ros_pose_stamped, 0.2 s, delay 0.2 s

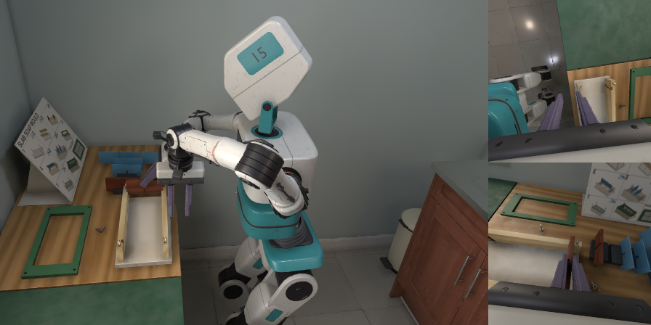R 471 -177 115, 62 1 -79, 2 -100 0, 12. L 349 148 229, 2 -5 -100, 100 2 2, 34. Base. Camera 372 1126 1004, -18 -84 -52, -98 16 7
right_pose: {position: {x: 0.4709, y: -0.1775, z: 0.1154}, orientation: {x: -0.945, y: -0.008, z: -0.326, w: 0.002}}
right_gripper: {position: 0.0115}
left_pose: {position: {x: 0.3487, y: 0.1482, z: 0.2291}, orientation: {x: 0.700, y: 0.713, z: -0.009, w: 0.024}}
left_gripper: {position: 0.0336}
base: {forward: 0.0000, left: 0.0000, turn_left: 0.000}

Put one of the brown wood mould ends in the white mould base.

right_pose: {position: {x: 0.4712, y: -0.1775, z: 0.0880}, orientation: {x: -0.945, y: -0.007, z: -0.326, w: 0.002}}
right_gripper: {position: 0.0001}
